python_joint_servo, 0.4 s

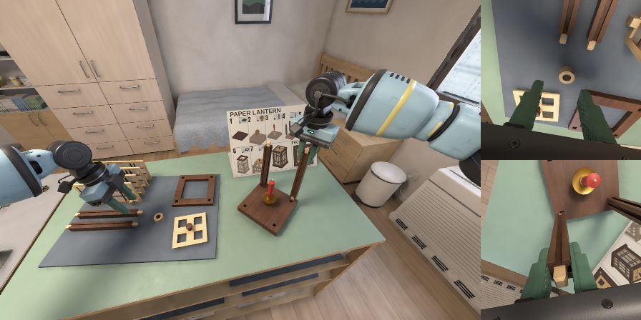R joints 111 34 -90 82 -87 94 -93, 554 -210 254, -1 -1 -100, 64 77 -1, 22. L joints 103 63 -99 93 102 -70 -63, 485 346 136, -1 -28 -96, 100 1 -1, 42. Torso joints 478. Base. Camera 147 -2 607, 75 -2 -66, -2 -100 0
right.servo_j([1.944, 0.596, -1.569, 1.425, -1.513, 1.640, -1.615])
right.gripper.move(0.022)
left.servo_j([1.790, 1.092, -1.721, 1.626, 1.788, -1.227, -1.092])
left.gripper.move(0.042)
torso.move(0.478)
base.move(0.000, 0.000, 0.000)

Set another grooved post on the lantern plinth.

right.servo_j([1.940, 0.595, -1.573, 1.427, -1.520, 1.635, -1.615])
right.gripper.move(0.001)
left.servo_j([1.789, 1.131, -1.836, 1.574, 1.592, -1.217, -1.115])
